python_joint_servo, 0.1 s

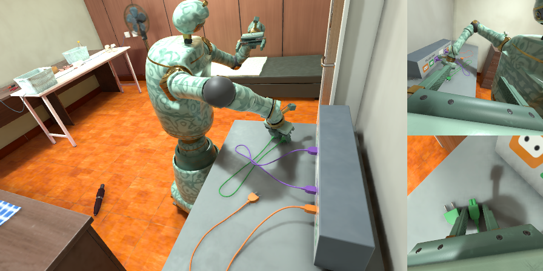R joints -57 134 40 112 91 -33 24, 517 -204 816, 27 33 -91, 77 -64 0, 34. L joints 46 44 -6 128 -80 89 -58, 367 129 1120, -14 -97 -19, -99 15 0, 110. Torso joints 241. Base. Camera 456 -1057 1465, -28 77 -57, 96 21 -18
right.servo_j([-1.003, 2.330, 0.703, 1.958, 1.596, -0.575, 0.410])
right.gripper.move(0.034)
left.servo_j([0.800, 0.762, -0.100, 2.231, -1.391, 1.559, -1.010])
left.gripper.move(0.110)
torso.move(0.241)
base.move(0.000, 0.000, 0.000)

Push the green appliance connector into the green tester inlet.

right.servo_j([-1.003, 2.330, 0.702, 1.959, 1.596, -0.576, 0.410])
right.gripper.move(0.001)
